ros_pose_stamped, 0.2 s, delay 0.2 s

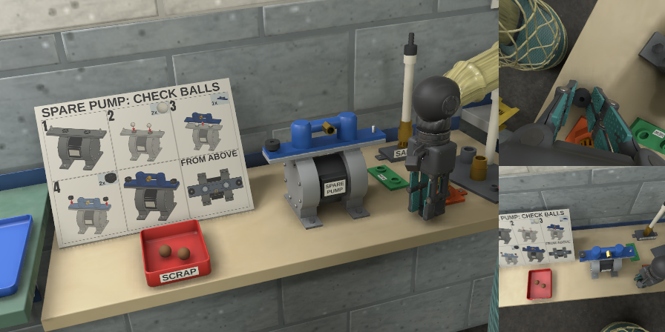R 492 7 828, 0 0 -100, 97 23 0, 28. Camera -312 551 1406, 87 -19 -45, -25 -96 -8
pose: {position: {x: 0.4916, y: 0.0066, z: 0.8285}, orientation: {x: -0.619, y: -0.786, z: 0.002, w: 0.002}}
gripper: {position: 0.0281}

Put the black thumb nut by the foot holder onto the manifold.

pose: {position: {x: 0.4993, y: 0.0117, z: 0.8871}, orientation: {x: -0.503, y: -0.864, z: 0.001, w: 0.002}}
gripper: {position: 0.0189}
